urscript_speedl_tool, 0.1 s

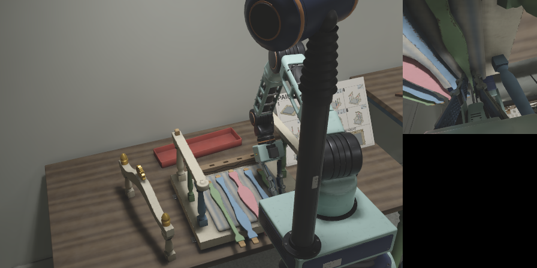R 220 1124 1271, 18 81 -55, 95 0 32, 13. Base. Camera 1169, -3 56 83, 100 5 0

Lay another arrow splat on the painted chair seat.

speedl(in_tool([0.000, 0.000, 0.000, 0.00, 0.00, 0.00]), a=5)
rq_move(201)
set_base([0.000, 0.000, 0.00])
